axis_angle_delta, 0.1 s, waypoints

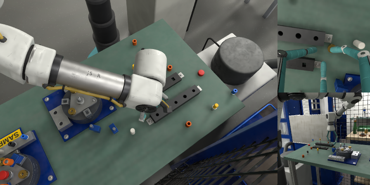R 489 -377 42, 0 0 -100, -73 -68 0, 38, tips 0 -26 200, 22 13 200, -22 12 200. Base. Camera 593 -598 742, -21 35 -91, 86 51 -1

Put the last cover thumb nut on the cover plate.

position: 0.0 -1.3 0.8; rotation: 0.00 0.00 1.00 15.0; gripper: 3.8; thumb: 0.0 0.0 0.0; index: -0.1 0.0 0.0; middle: 0.0 0.0 0.0
base: 0.0 0.0 0.0
